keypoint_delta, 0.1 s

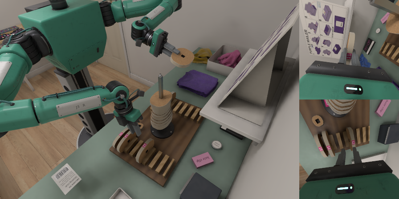R -103 595 433, 21 97 -15, 79 -26 -55, 24. L 88 376 676, 77 32 -55, -26 95 18, 15. Base. Camera 776, -5 69 73, 100 7 0

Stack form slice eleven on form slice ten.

R534515476469500522471513520 L468500484513458492502470499 B500500500
